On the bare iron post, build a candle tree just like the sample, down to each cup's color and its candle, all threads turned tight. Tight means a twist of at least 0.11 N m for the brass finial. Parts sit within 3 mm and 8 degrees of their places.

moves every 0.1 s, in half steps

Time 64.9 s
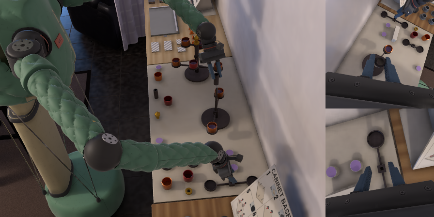C546 R552832464544590502505500400041e428707415 L543772560518581444405500470023e460714699

hold
hold
hold
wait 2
R494502500 L500498502
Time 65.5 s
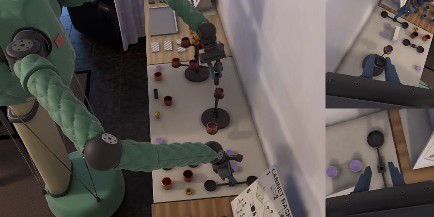C546 R552832464544590502505500400041e428707415 L544772560518581444405500469023e460714699

L502496500
L502496500
R494502500
hold
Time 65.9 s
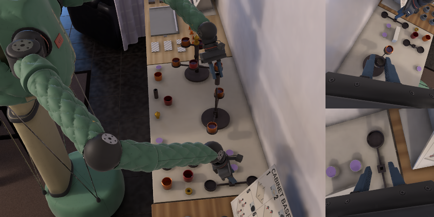C546 R552832463544590502505500400041e428707415 L544772560518581444405500469023e461714699

hold
R494506500 L496508502
R494516500 L496518502502500502500
R494528502500500502500 L498528502
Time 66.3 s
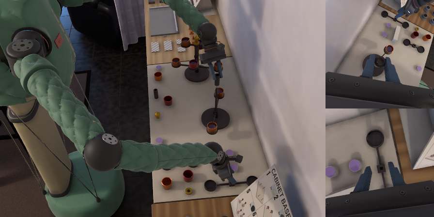C546 R551833463544590502505500400041e428708415 L544774560518581444405500469023e460715698

R494538502 L498534500500500500500
R494540500 L496536500
R492540500 L496536500
R492530500 L498538502
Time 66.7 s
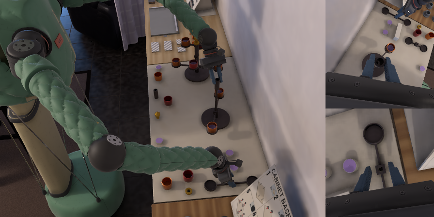C546 R551841464543590502505500400041e430712417 L544781560518581444405500470023e460718698

R494520500498500500460 L496546500
R494512500 L498560500
L498570502
L498582500
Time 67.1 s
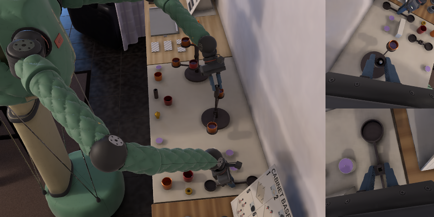C546 R551844463544590502505500400024e431714418 L544793560518581444405500470023e459725696

L498584500e507566443
Re547522547 L498580500
L498574500
L498558500
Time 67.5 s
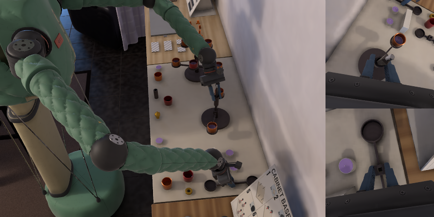C546 R551844463544590502505500400024e431713418 L544809560518581444405500470023e459733693

R494500502 L498550500
R494490500 L500532502
R494478502 L498522500502500500518
R494456506 L498510500
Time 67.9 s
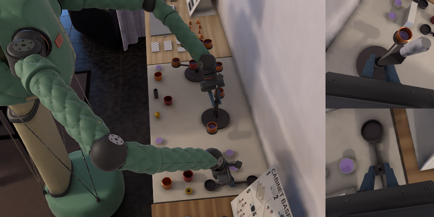C546 R551842463543590502505500400024e431712418 L544818560517581444405500470023e458737691

R495440514500502500500
R492428537500504500500e538492532
R490428561500506500500e546492539
R491428585498508500500e559494551
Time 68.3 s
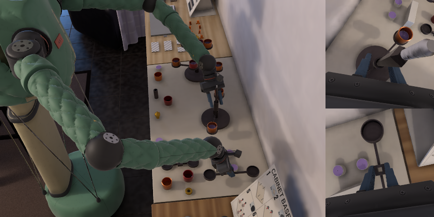C546 R551829470544590501503500400024e429706416 L544818560517581444405500470041e458737691

R490432593498508500500e568496558 L498498504
R490436595500508500500e568498560 L495494512
R490436593500508500500e566498560 L491488521
R490434593500508500500e568498564 L486476535
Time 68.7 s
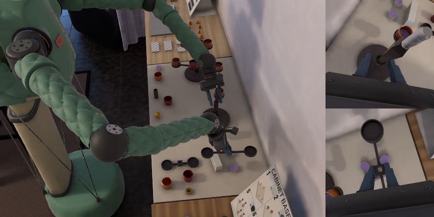C546 R550815489544590498496500400024e434701419 L544816562518581444405500470041e457736694

R488432595500508500500e572496570 L479474543
R488432595500508502500e570494570 L467478550
R490434597500508502500e570496572 L449492547
R492434595500508500500e575496578 L429504548500500500500
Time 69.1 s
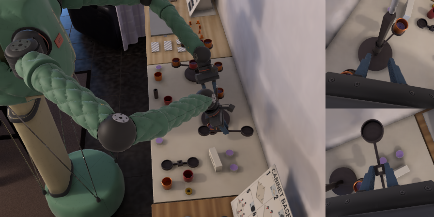C546 R548801508543590496490500400024e440696425 L537813572518581444405500470041e453734704

R490432595500508500500e573492580 L413510549e492526502
R490434595500508500500e571492584 L401514550e466522538
R488442597498508500500e572496590 L395518550e462528542
R490446603498508500500e576500598 L391522553e457532547
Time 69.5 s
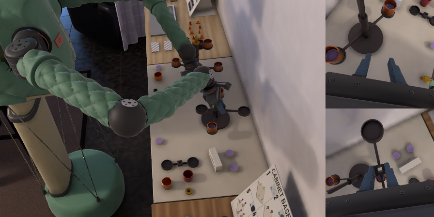C546 R547790525543590494485500401024e449690435 L521815580518581444405500469041e443734719

R490450607500508500500e574502604 L395514552e458522543
R490468607500508500500e573510608 L391520553e457518543
R490482603500508500500e571518608 L395520550e458516539
R491492591500506500500e562524602 L395520550e454516539
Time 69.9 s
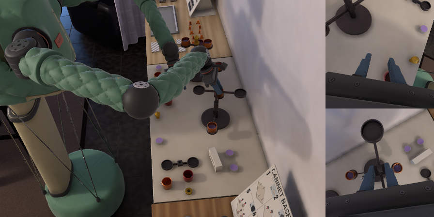C546 R546781547543590490479500402024e459687449 L500818591518581444405500469041e431735733

R492500573500504500500e552528591 L393520551e452514539
R493500551500504500500 L395518546e454510537
R494500532 L399518544e456508533
R495498514 L414516535e465506524
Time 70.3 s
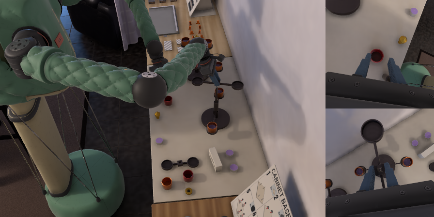C546 R545781562542590489475499403024e464687459 L477821603518581444405500469041e416737745

L430514528e477504515
L449512519e492502504
L465508512
L480504503
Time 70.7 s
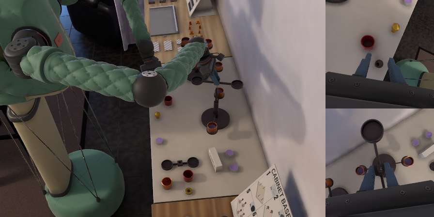C546 R545780562542590489476499403024e465687459 L466823609518581444405500469041e408737751

hold
hold
hold
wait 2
R496500496
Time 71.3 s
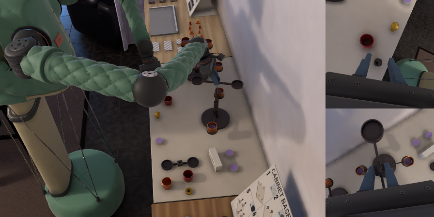C546 R545780562542590489476499403024e465687459 L466823609518581444405500469041e408737751

R498500494
hold
hold
hold
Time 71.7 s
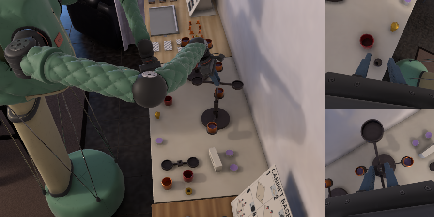C546 R545781562542590489476499403024e464687459 L466823609518581444405500469041e408737751

R496508498
R496518498 L494504496
R496528498 L494512496
R496534498 L494522494
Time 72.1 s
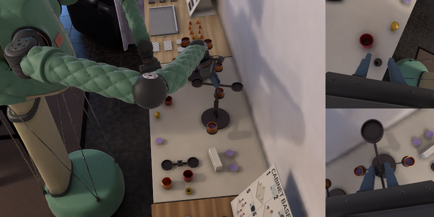C546 R545785562542590489476499403024e465689459 L466824609518581444405500469041e408738751

R496540496 L494532494
R498540496 L494538496
R498544498e521546543 L496540496
R498552498e521548543 L496540496
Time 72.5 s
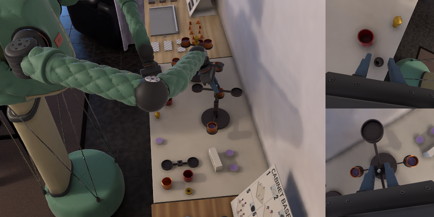C546 R545794562542590489476499403024e466693460 L466831609518581444405500469041e408742750

R498564498e521558543 L496534496e530514474
R498570498e519566543 L494526498500500500460e531504476
R498562498e517560541 L496512498
R498554496e517558543
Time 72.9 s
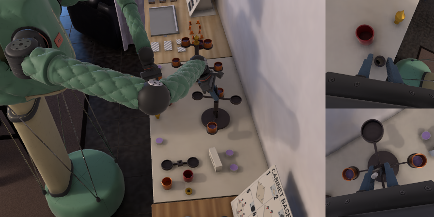C546 R545805562542590489476499403024e467701463 L466836609518581444405500469033e408743749

R498536496e514548539
R498524496500500498517e514536537
R498516496
R498506498500500500500
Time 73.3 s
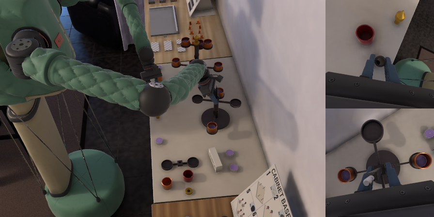C546 R545811562543590489476500403039e467704464 L466836609518581444405500469023e408744749

hold
L496500496
L494492496
R496498498 L494480496
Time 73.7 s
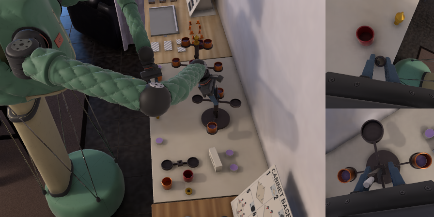C546 R545811562543590489475500403041e467703464 L466834609518581444405500469023e408743749

R496490498 L498462496
R496476498 L504448492
R498456498 L521436481
R498438496 L540434468e568470464
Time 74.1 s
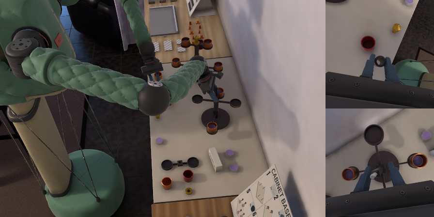C546 R545804562543590489476500403041e467701463 L469823607518581444405500469023e409739749

R498420496 L557434456e581470453
R498412498500500500513 L567434454e583474447
R500414500 L571434452e583476443
R498428496 L569432452e580476439
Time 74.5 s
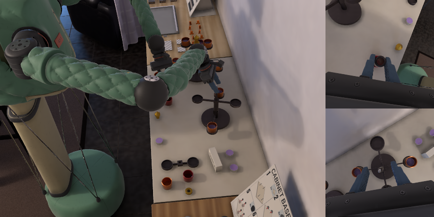C546 R545787562543590489476500403054e465692460 L484809597518581444405500469023e422733743

R499450480500498504500 L571434452e578476437
R502472460500494506500 L569434452
R506490436502490508500 L571432452
R509504415503488512500e486524475 L571434452
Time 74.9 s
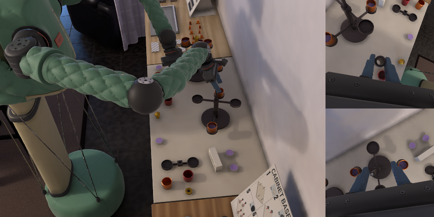C546 R546781555540591491480500402054e461688452 L497796589518581444405500470023e434726734

R510526401503484514500e486532473 L571434452e568482430
R512540399503482516500 L571432452e568482424
R510556401501482516500 L571434454e564482424
R508568405501482516500 L573442454e563492418
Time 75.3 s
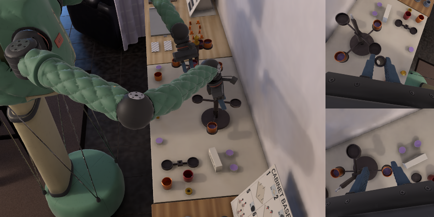C546 R549791532529596498493500400054e453690440 L515781578517581444405500470023e444719724

R511572409499482516500 L577444453
R511572411499482516500 L581452451
R509576411499482516500 L581468449
R509574411499482514500 L577480451
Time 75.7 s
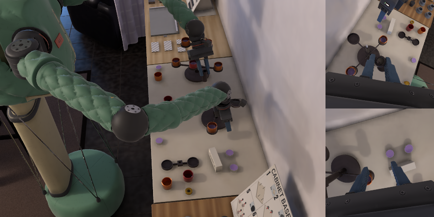C546 R551806513518598501506500400054e448698434 L532773567517581444405499470023e454715710

R509574413499482514500 L566492460
R509574415497482514500e533566548 L552498469
R509574415497484514500 L537498478
R509568421497484514500 L523498487
